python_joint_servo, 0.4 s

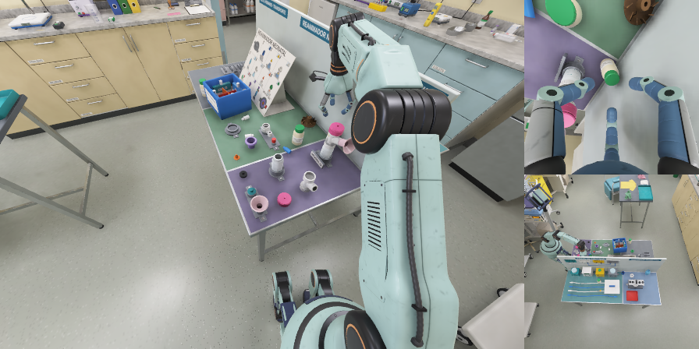R joints 4 40 42 -12 83 63, 639 -103 184, 7 -23 -97, 39 -89 23, 58, tips 0 -37 147, 32 19 147, -32 19 147. Torso joints 174. Base. Head -3 55. Camera 52 207 593, 57 -3 -82, -5 -100 0
arm.servo_j([0.077, 0.697, 0.730, -0.208, 1.443, 1.102])
arm.gripper.move(0.058)
arm.move_thumb(0.000, -0.037, 0.147)
arm.move_index(0.032, 0.019, 0.147)
arm.move_middle(-0.032, 0.019, 0.147)
torso.move(0.174)
base.move(0.000, 0.000, 0.000)
head.move(-0.050, 0.958)

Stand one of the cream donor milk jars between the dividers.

arm.servo_j([0.100, 0.690, 0.830, -0.210, 1.330, 1.157])
arm.gripper.move(0.057)
